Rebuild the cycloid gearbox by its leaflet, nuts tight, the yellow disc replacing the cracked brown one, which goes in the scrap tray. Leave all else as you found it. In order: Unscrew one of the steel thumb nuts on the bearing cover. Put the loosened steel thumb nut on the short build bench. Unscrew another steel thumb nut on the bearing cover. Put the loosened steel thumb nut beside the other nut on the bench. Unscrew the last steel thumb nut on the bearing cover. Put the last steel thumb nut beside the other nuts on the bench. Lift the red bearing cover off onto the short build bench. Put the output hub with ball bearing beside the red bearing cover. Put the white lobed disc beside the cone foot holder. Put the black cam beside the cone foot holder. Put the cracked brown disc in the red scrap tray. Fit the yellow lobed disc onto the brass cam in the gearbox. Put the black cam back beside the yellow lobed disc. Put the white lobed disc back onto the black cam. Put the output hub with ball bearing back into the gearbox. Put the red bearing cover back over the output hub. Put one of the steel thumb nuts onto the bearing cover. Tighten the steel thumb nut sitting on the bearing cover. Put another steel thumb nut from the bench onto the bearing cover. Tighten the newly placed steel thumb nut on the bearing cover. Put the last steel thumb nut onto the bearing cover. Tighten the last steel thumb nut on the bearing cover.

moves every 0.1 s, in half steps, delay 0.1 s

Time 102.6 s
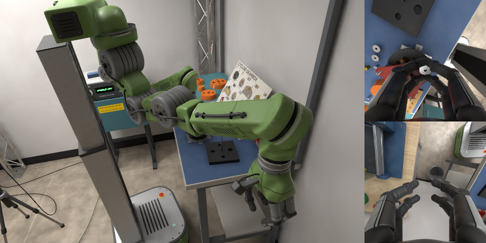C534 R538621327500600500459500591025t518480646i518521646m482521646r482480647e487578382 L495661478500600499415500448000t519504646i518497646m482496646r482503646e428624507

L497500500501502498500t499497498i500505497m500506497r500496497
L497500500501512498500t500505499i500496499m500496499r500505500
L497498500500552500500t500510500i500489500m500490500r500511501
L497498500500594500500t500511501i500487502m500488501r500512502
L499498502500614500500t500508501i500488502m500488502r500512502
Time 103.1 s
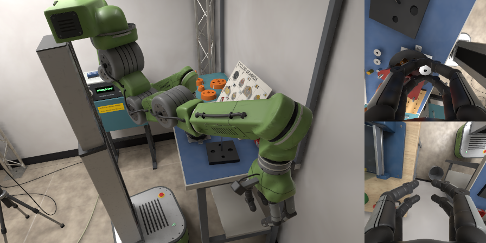C534 R538621327500600500459500591025t518480646i518521646m482521646r482480647e487578382 L495661478500600500407500463000t519508646i518494645m482494645r482506645e428623507

L499500502500618500500t500503501i500495501m500494501r500505501
L499498502500618500500i500499500m500499500r500501500
L497498500500618500500t500499500
L497498500500618500500
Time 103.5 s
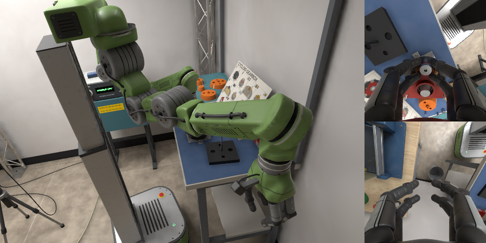C534 R538621327500600500459500591025t518480646i518521646m482521646r482480647e487578382 L495661478500600500416500555016t519516647i518484647m482484647r482516647e427619508

L496500502500618500500i500501500m500501500r500499500
L497498500500618500500
L497498500500618500500
L499498502500618500500
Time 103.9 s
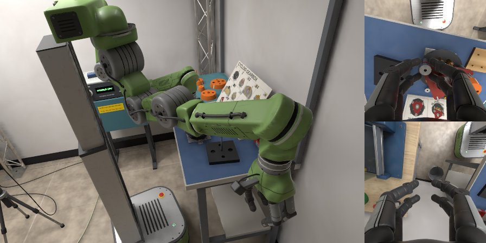C534 R538621327500600500459500591025t518480646i518521646m482521646r482480647e487578382 L495661478499600500477500597014t519515647i518484647m482485647r482515647e426616508

L496500502500620500500
L497500503498620499500
L497498500498618499500
L497498500500616500500
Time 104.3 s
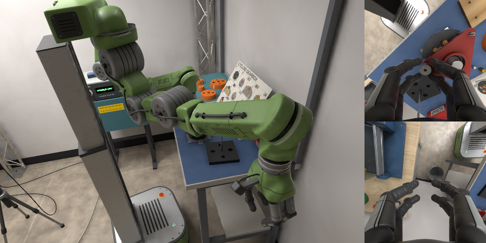C534 R538621327500600500459500591025t518480646i518521646m482521646r482480647e487578382 L495661478500600500561500580014t519515647i518485647m482485647r482515647e425613508

L497498500501618498500
L497500500500620500500
L499498502500618500500
L497498503500618500500e500492500
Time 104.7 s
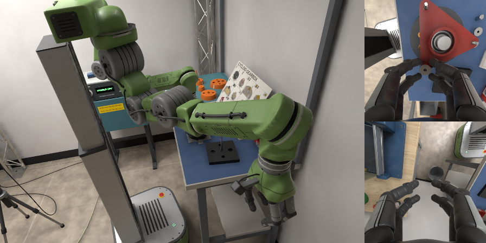C534 R538621327500600500459500591025t518480646i518521646m482521646r482480647e487578382 L495661478499600500600501494014t519515647i518485647m482485647r482515647e425608508

L496498502498618499500
L497500500498618499500
L499498502498618499500
L497498500500620500500
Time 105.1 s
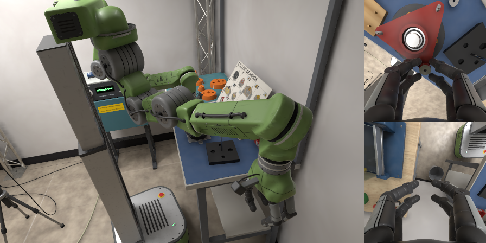C534 R538621327500600500459500591025t518480646i518521646m482521646r482480647e487578382 L495661478500600500568500427014t519515647i518485647m482485647r482515647e424606509

L497498500501620498500
L497500500500618500500
L496500502500618500500
L497498503498618499500
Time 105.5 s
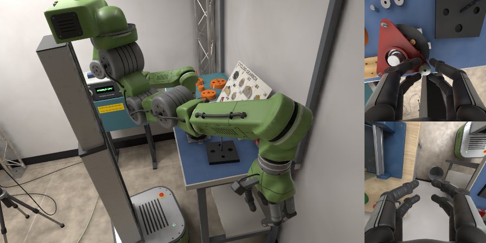C534 R538621327500600500459500591025t518480646i518521646m482521646r482480647e487578382 L495661478500600500477500403014t519515647i518485647m482485647r482515647e424602509

L497498500498610499500
L497498500500570500500
hold
L499500502500504500500
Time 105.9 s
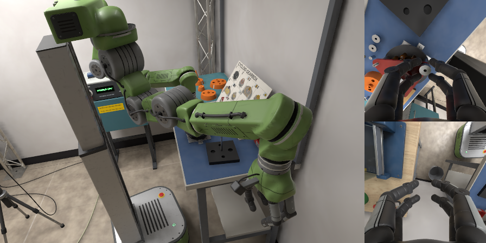C534 R538621327500600500459500591025t518480646i518521646m482521646r482480647e487578382 L495661478500600500425500434014t519515647i518485647m482485647r482515647e424601509

hold
Lt500497500i500503500m500503500r500497500
Re501498498 L496498502500498500500t500495500i500505500m500505500r500495500e501510498
L496498502500496500500t500495500i500505500m500505500r500495500
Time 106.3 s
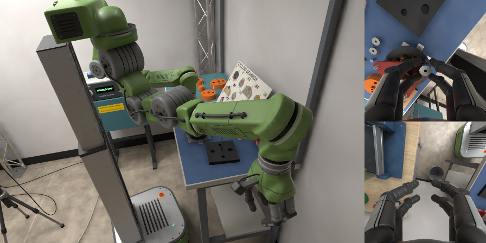C534 R538621327500600500459500591025t518480646i518521646m482521646r482480647e487577382 L495661478500600500423500436011t519513647i518486647m482486647r482514647e424602509

L499500502500494500500t500495500i500506500m500505500r500494500
L499498502500494500500t500495500i500506500m500505500r500494500
L496500502500494500500t500495500i500506500m500505500r500494500
L497498500500494500500t500499499i500502499m500502499r500497499
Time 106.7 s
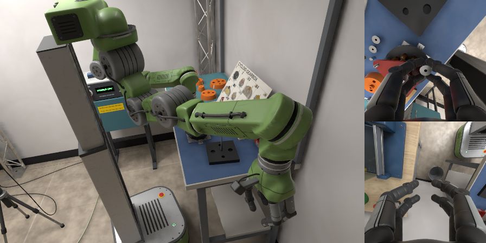C534 R538620327500600500459500591025t518480646i518521646m482521646r482480647e487577382 L495661478500600500426500433000t519508647i518492647m482491647r482509647e424602509

L497500500500494500500t500495497i500507496m500507497r500492496
L499500502500488500500t500492496i500512494m500512495r500488494
L499498502500450500500t500493497i500510496m500510496r500490495
L497498500501408498500
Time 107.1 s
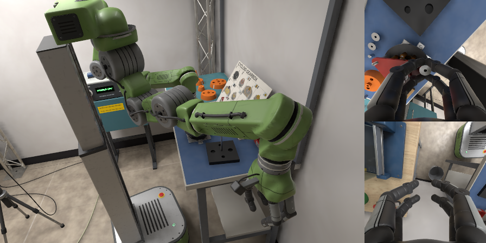C534 R538621327500600500459500591025t518480646i518521646m482521646r482480647e487577382 L495661478499600500433500426000t519506646i518494646m482494646r482506646e424603509

L497498500501386498500i500509496m500509496
L497498500498382499500t499492497i500511495m500510495r500489495
L499498502498382499500t499491496i500512494m500512494r500488494
L497498500500382500500i500513494r500487494
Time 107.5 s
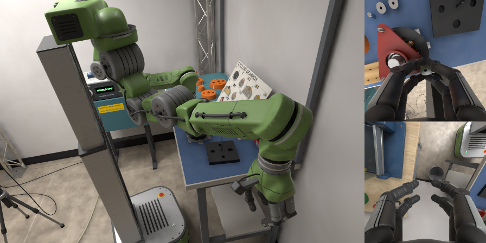C534 R538621327500600500459500591025t518480646i518521646m482521646r482480647e487577382 L495661478500600500509500400000t519506646i518494646m482494646r482506646e424608509

L500498500500382500500t500491496
L500498500500384500500
L499498502500382500500
L499498502500382500500
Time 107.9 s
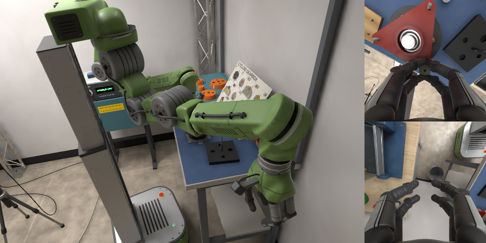C534 R538621327500600500459500591025t518480646i518521646m482521646r482480647e487577382 L495661478500600500575500433000t519506646i518494646m482495645r482503645e425611509

L499498502500382500500
L499498502500382500500
L497498500500384500500
L497498500500382500500
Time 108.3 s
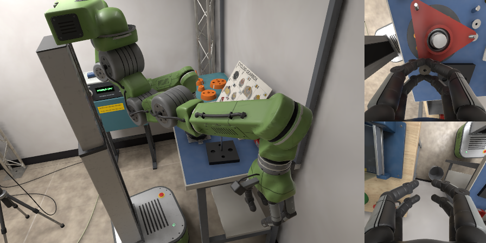C534 R538621327500600500459500591025t518480646i518521646m482521646r482480647e487577382 L495661478500600500597500525000t519506646i518494646m482494646r482502645e426617508

L497498500500382500500
L499498502500382500500
L499498502499384502500
L497498500499384502500e507504498
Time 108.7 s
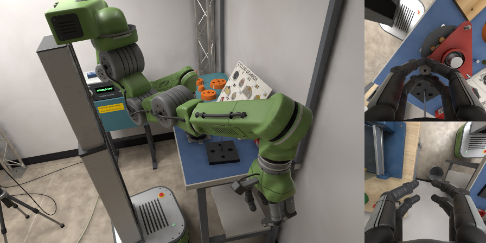C534 R538621327500600500459500591025t518480646i518521646m482521646r482480647e487577382 L495661478500600500544500590000t519506646i518494646m482495646r482502645e427621508

L497498500500382500500e501496498
L497498500500382500500
L497498500500382500500e504502498
L499498502500382500500m500511495e503498497
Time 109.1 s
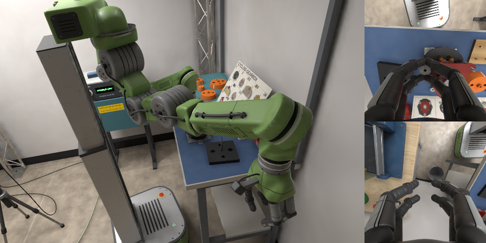C534 R538621327500600500459500591025t518480646i518521646m482521646r482480647e487577382 L495661478500600500460500592000t519506646i518495646m482495645r482503645e427621507

L499498502500384500500e501496498
L499498502500384500500e503502497
L497498500500382500500e501502498
L497498500501380498500
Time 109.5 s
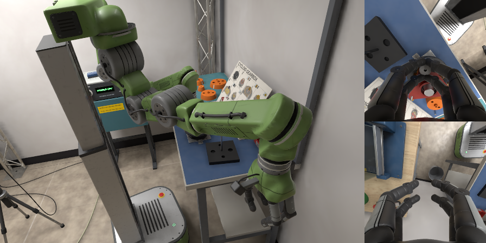C534 R538621327500600500459500591025t518480646i518521646m482521646r482480647e487577382 L495661478499600500405499530000t519506646i518495646m482496645r482503645e428621507

L499498502501382498500
L499498502498392499500
L497498500498430499500
L497498500500474500500
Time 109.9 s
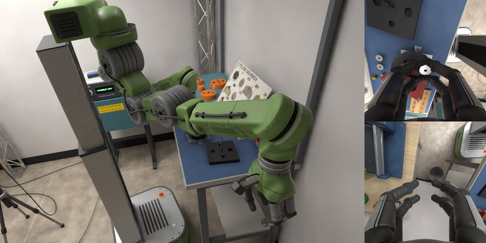C534 R538621327500600500459500591025t518480646i518521646m482521646r482480647e487577382 L495661478500600500412500452000t519506646i518495646m482496645r482503645e428625507

Lt500492496i500511495m500509496r500492496
L499498502500500500500
Lr500491496
L497498500500502500500t500496497i500507496m500505497r500496497
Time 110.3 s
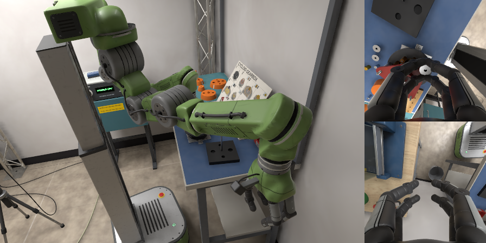C534 R538621327500600500459500591025t518480646i518521646m482521646r482480647e487577382 L495661478500600500415500448000t519506646i518495646m482496646r482503645e428625507

L497498500500512500500t500503499i500497499m500496500r500505500
L499498502500552500500t500508500i500491500m500490501r500511501
L499498502500594500500t499508501i500491501m500488502r500512502
L497498500500614500500i500492501m500489502r500511502
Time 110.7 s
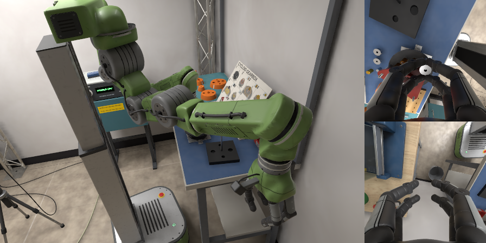C534 R538621327500600500459500591025t518480646i518521646m482521646r482480647e487577382 L495661478500600500407500462001t519509646i518492646m482493645r482507645e428624507

L496500499500618500500m500496501r500505501
L497500500498620499500t500501500i500499500m500499500r500501500
L496500502500618500500
L497498503500618500500
